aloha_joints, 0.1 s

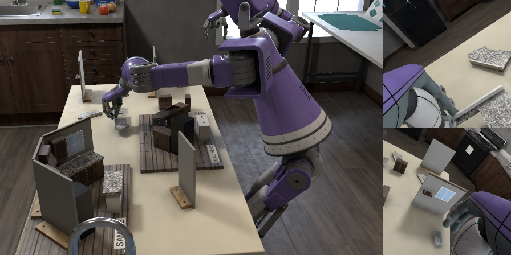R joints 138 108 -83 122 96 -82 5, 346 -426 287, 0 0 -100, 99 17 0, 63, tips 15 7 124, 23 86 125, 6 85 125, -10 40 66. L joints 106 16 -99 77 47 -83 102, 617 59 50, 0 0 -100, -84 -54 0, 0, tips 15 -40 124, 24 -52 126, 5 -52 126, -10 -39 58. Torso joints 439. Base. Camera -288 1519 831, 32 -84 -44, -93 -36 1
[1.856, 0.274, -1.728, 1.338, 0.825, -1.446, 1.779, 0.00, 0.015, -0.040, 0.124, 0.024, -0.052, 0.126, 0.005, -0.052, 0.126, -0.010, -0.039, 0.058, 2.415, 1.888, -1.444, 2.126, 1.682, -1.428, 0.091, 0.66, 0.015, 0.007, 0.124, 0.023, 0.086, 0.125, 0.006, 0.085, 0.125, -0.010, 0.040, 0.066, 0.439, 0.000, 0.000, 0.000]

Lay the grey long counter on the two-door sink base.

[1.861, 0.280, -1.725, 1.353, 0.828, -1.453, 1.778, 0.00, 0.017, -0.060, 0.117, 0.021, -0.041, 0.121, 0.005, -0.042, 0.120, -0.010, -0.039, 0.058, 2.415, 1.888, -1.444, 2.126, 1.682, -1.428, 0.091, 0.66, 0.015, 0.007, 0.124, 0.023, 0.086, 0.125, 0.006, 0.086, 0.125, -0.010, 0.041, 0.066, 0.439, 0.000, 0.000, 0.000]
